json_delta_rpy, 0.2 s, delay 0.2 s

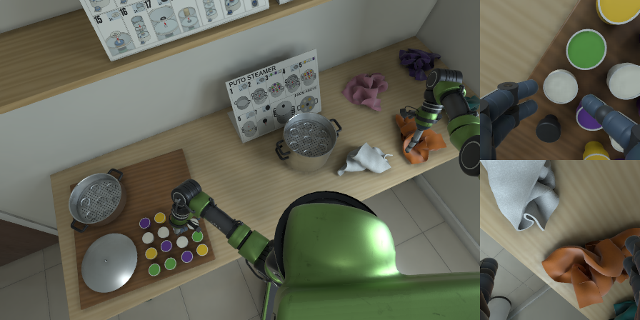R 695 -172 181, 7 0 -100, 100 0 7, 126, tips 0 -75 146, 12 74 147, -12 74 147. L 202 593 74, 8 -4 -100, -88 47 -9, 45, tips 0 31 145, 12 -31 146, -12 -30 147. Base. Camera 13 306 1131, 41 13 -90, 21 -98 -5

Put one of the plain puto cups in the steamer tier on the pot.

{"left": {"position": {"x": -0.4, "y": -0.7, "z": -16.3}}}
